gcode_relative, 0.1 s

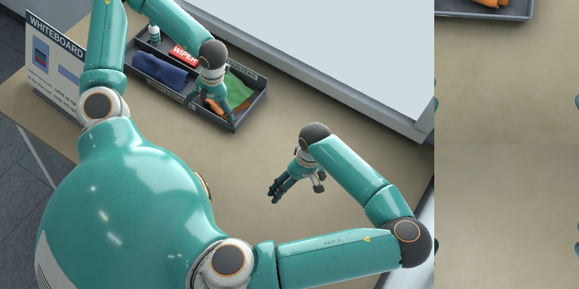R 416 -115 139, 0 -1 -100, -97 26 -1, 126, tips 0 -75 146, 12 74 146, -12 74 147. L 359 193 181, -1 0 -100, 30 -95 0, 126, tips 0 75 145, 12 -74 147, -12 -74 147. Base. Camera -132 -414 1264, 34 40 -85, 79 -62 3

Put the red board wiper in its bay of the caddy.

M2
